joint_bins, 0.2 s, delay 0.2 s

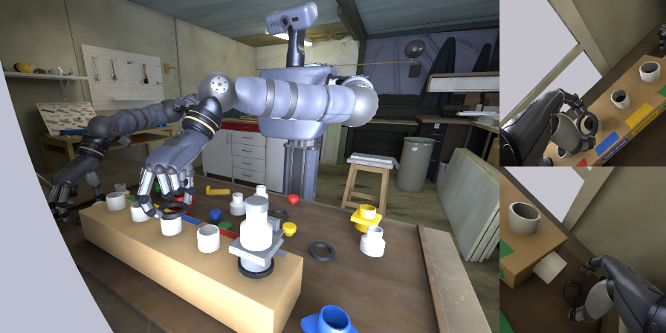R joints 74 37 -77 55 -109 47 -169, 741 -298 43, 2 0 -100, 98 17 2, 77, tips 15 1 124, 24 93 126, 6 93 125, -10 41 66, -21 39 60. L joints 83 12 -78 60 55 -65 41, 727 31 135, 2 -1 -100, -98 18 -2, 48, tips 15 -12 124, 23 -74 125, 6 -75 125, -10 -42 58, -22 -41 52. Torso joints 659. Base. Camera 972 344 321, -82 -49 -29, -51 86 0

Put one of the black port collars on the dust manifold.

128 128 128 129 127 128 129 204 128 128 128 128 128 128 128 128 128 128 128 128 128 128 128 127 127 128 125 128 129 127 87 128 128 128 128 128 128 128 128 128 128 128 128 128 128 128 128 128 128 128
